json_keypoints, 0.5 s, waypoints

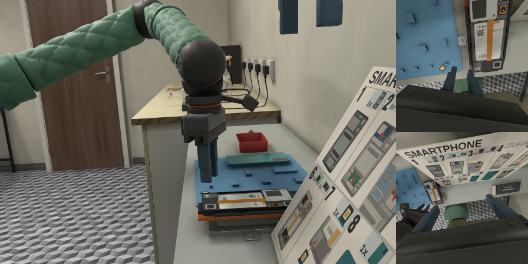R 772 -299 1176, 0 0 -100, 0 -100 0, 110. L 676 -31 923, 1 -1 -100, -39 -92 0, 26. Camera 643 -675 1147, 2 98 -22, 100 -4 -6
{"right": {"points": [772.2, -299.1, 1296.3, 772.0, -234.1, 1176.4, 772.0, -364.1, 1176.3]}, "left": {"points": [675.2, -30.4, 1042.5, 667.5, -52.4, 922.6, 685.4, -10.4, 922.4]}}

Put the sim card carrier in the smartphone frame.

{"right": {"points": [771.9, -298.3, 1296.5, 771.8, -233.3, 1176.4, 771.8, -363.3, 1176.5]}, "left": {"points": [678.0, 13.0, 1031.5, 664.0, -7.1, 911.8, 696.2, 25.2, 911.3]}}
